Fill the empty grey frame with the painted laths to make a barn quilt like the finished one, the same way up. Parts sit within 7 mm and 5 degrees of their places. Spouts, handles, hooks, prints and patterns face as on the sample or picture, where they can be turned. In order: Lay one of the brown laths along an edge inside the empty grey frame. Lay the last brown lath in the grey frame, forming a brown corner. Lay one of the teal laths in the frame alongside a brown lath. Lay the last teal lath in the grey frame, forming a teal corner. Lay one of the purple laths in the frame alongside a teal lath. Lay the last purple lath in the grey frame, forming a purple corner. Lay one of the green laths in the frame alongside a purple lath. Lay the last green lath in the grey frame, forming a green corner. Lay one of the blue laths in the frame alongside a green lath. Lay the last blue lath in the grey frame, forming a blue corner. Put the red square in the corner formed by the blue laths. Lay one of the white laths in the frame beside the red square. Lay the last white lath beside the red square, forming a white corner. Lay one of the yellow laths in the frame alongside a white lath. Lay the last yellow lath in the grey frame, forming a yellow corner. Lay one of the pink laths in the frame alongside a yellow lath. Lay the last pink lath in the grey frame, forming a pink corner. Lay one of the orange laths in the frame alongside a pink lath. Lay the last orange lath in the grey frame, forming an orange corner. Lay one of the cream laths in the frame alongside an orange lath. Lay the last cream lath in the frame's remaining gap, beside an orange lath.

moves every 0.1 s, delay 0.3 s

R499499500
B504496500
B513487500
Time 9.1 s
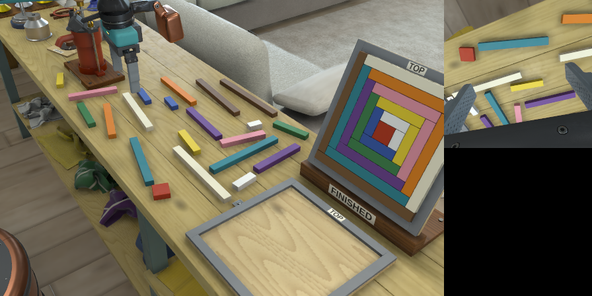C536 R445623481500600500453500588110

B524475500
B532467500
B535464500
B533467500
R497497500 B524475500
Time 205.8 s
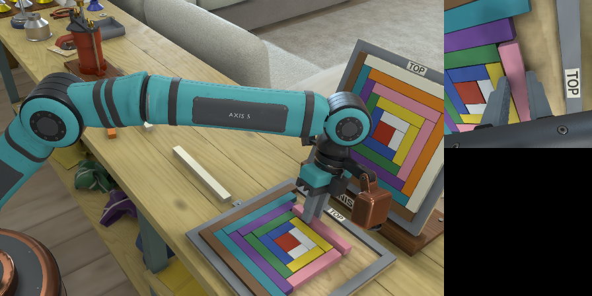C536 R545674420481597487579523556020

hold
hold
R499498501500500500522
hold
hold
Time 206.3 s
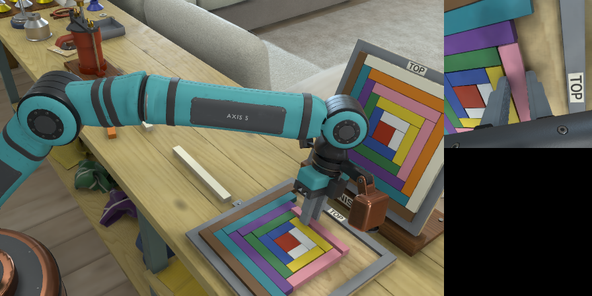C536 R544675420481597487579523556020

hold
R498498499
R494498497
R490498494
R491498495
R494498497
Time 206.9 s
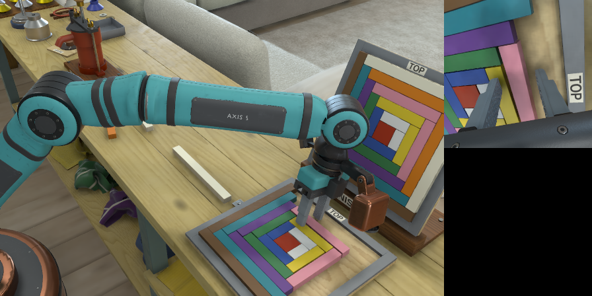C536 R544675420481597487579523556042

hold
hold
hold
R501496502
R503494503
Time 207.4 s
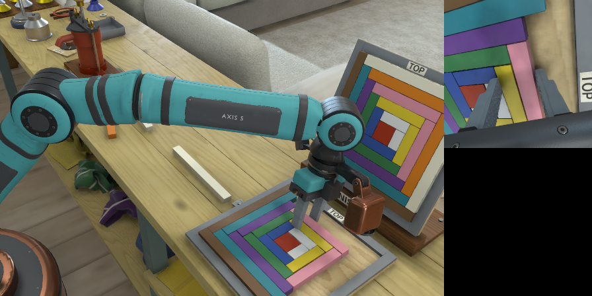C536 R542675419481597487579523556042

R503488503
R499483502
R492478506
R485476512500501499500
R474480522501502498500
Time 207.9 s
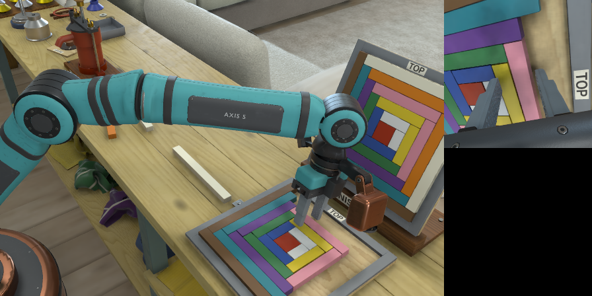C536 R543673419481597487579523556042

R464484530501503498500
R455488537501504498500
R450492542501504498500
R447496544502504498500
R446497545502504498500
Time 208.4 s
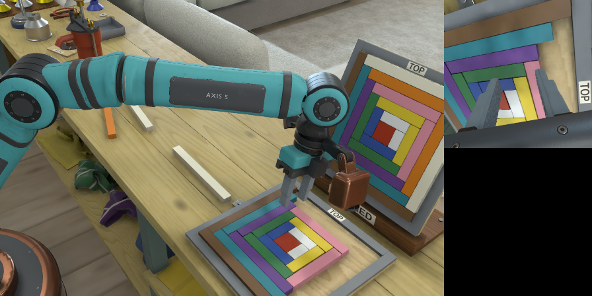C536 R533665427482598488581521554042

R446498545502503498500
R446498545502503497500
R446498545502503497500
R446498544501504498500
R446498545501504498500
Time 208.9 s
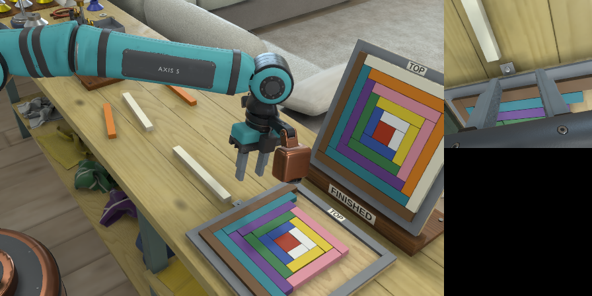C536 R511664446485598491585518550042

R447499545501504498500
R446498545502504498500
R446499545502504498500
R446499545502504498500
R447499544501503498500
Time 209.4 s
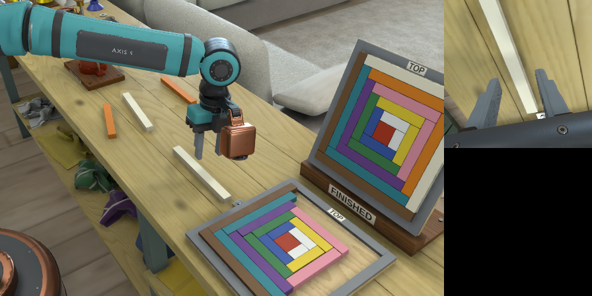C536 R488664465488599493588514545042

R447498544501503498500
R447498545502503498500
R446498545502504497500
R446499545502504498500
R446500544501504498500
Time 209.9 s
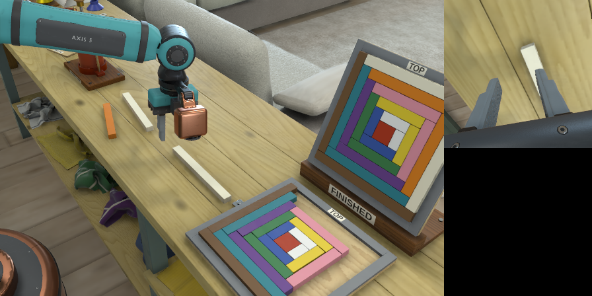C536 R463664486492600496591509540042

R447501544501503498500
R447502544501503498500
R447504544502503498500
R450507543502504498500
R453509540502504498500
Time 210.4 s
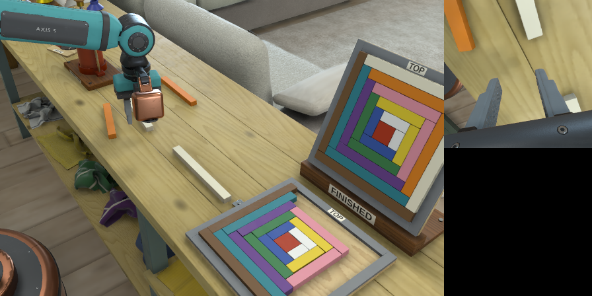C536 R440665506495600497593505535042

R461511533502503498500
R468513526501503498500
R479513518501502498500
R486511512501502499500
R493507506
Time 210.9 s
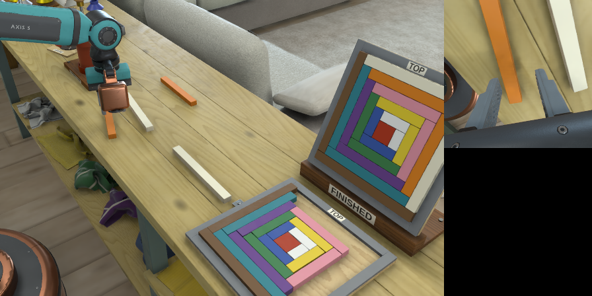C536 R422669521499600499595502531042

hold
hold
hold
hold
hold
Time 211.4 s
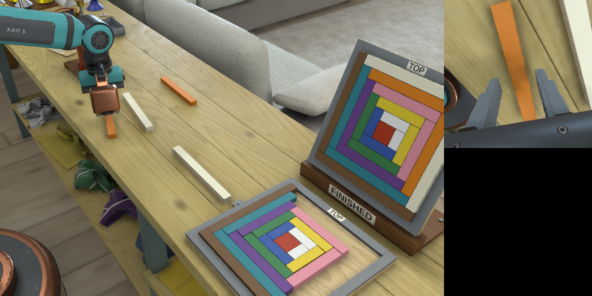C536 R417673525500600500596500529042

R500499499
R500499498
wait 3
R500506499
R500512499
R500514499
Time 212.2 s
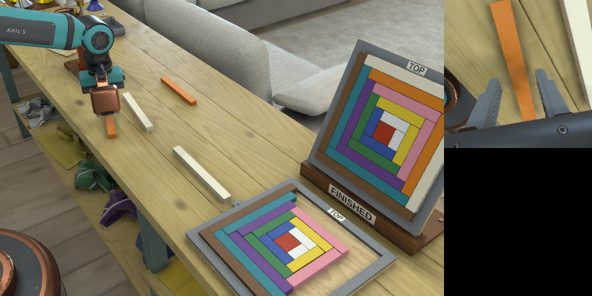C536 R417673525500600500596500529042

R500511499
hold
hold
hold
hold
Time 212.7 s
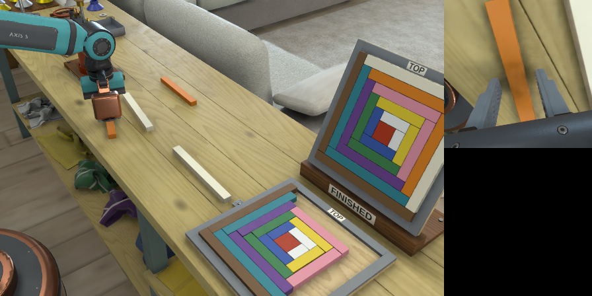C536 R418678524500600500596500529042

R499499500500501500460
R499499500500501500460
R499499500500500500467
hold
R500494499
R500484499
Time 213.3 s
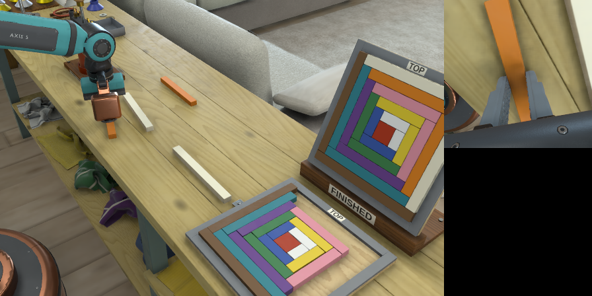C536 R418678524500600500596500528021

R503474496500498499500
R507469491500495499500
R517470481500491499500
R526475470501486498500
R536482461501483498500
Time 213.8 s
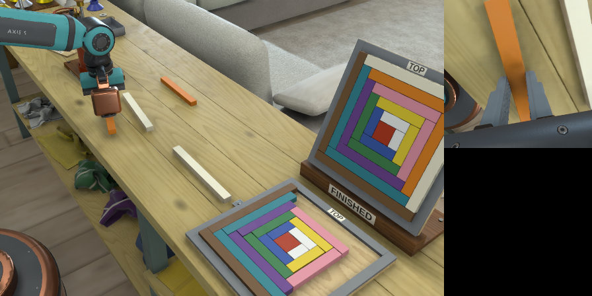C536 R418673524500600500595500530020

R542488454501482497500
R546493450501482497500
R548496448501482497500
R547498447501481497500
R548499447501481497500
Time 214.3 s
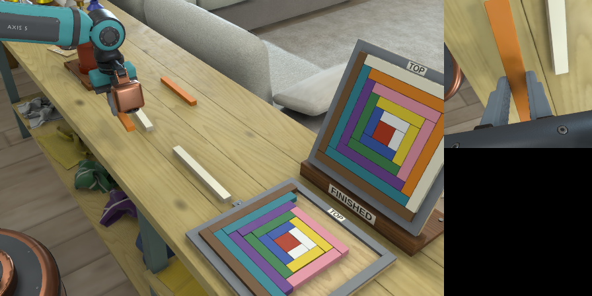C536 R434664507503600502585497552020

R548499447501481498500
R548499447501482498500
R548499448501482498500
R547499448501482497500
R547500448502481498500
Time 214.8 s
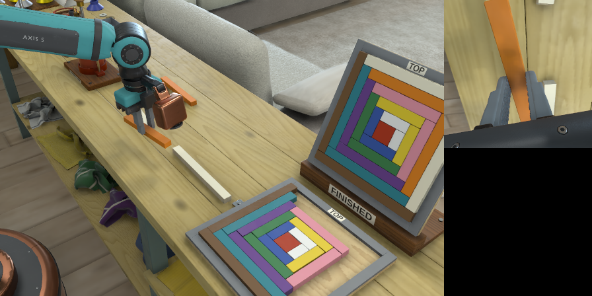C536 R455663485504600506567493574020

R547500448502481498500
R548500448502481498500
R547499449502482498500
R546499448502482498500
R546499449502482499500
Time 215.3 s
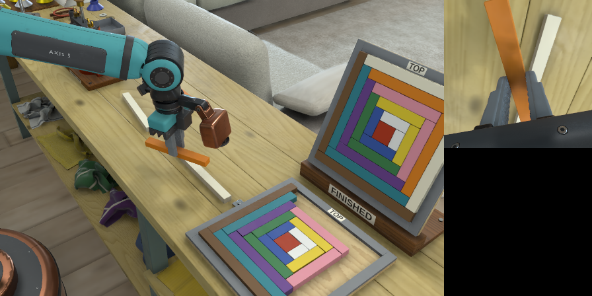C536 R476664463504599510543489589020

R546499449502481499500
R546498449502481499500
R546498449502481499500
R546498449502482499500
R546499449502482500500
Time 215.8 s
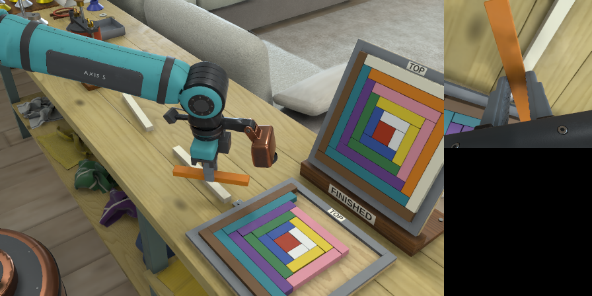C536 R495664442502599515519485597020

R545499449502482500500
R545499449502482500500
R545500449502482500500
R545501449502481500500
R545502449502481500500
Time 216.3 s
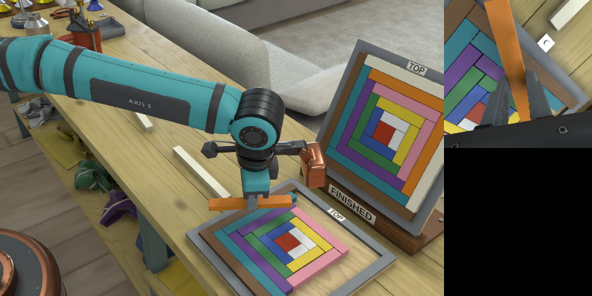C536 R517663418497598518489481598020

R544503450502481500500
R542505453502482501500
R537507458502482501500
R529508465502483501500
R521508475502485501500
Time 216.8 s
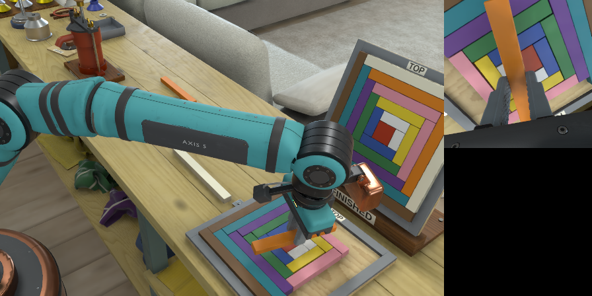C536 R537665396492598520462478590020

R513507484501488501500
R507506492501492501500
hold
R499500499
hold
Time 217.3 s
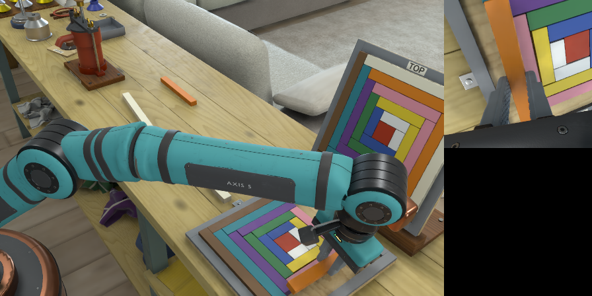C536 R547669385486597520445475580020

hold
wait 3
R498497502
hold
hold
hold
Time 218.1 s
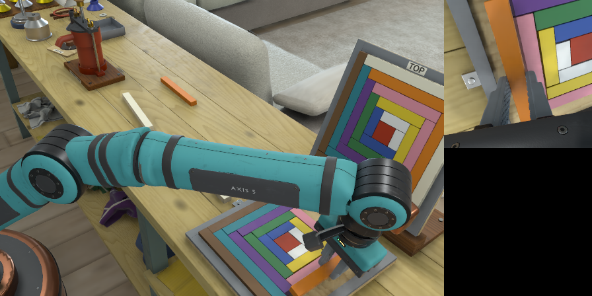C536 R547669384485597520444475579020

hold
R498505500
R498511500499500499500
R497514501
R496512501
R496507501
